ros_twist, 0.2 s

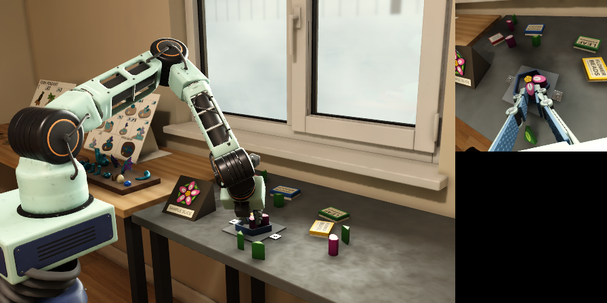R 467 -155 856, 61 36 -70, 53 -85 3, 16. Base. Camera -394 -875 1343, 71 65 -27, 67 -74 -4

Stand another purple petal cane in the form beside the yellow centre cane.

twist: {linear: {x: 0.000, y: 0.000, z: 0.000}, angular: {x: 0.01, y: -0.01, z: 0.00}}
gripper: {position: 0.031}
cmd_vel: {linear: {x: 0.000, y: 0.000}, angular: {z: 0.00}}
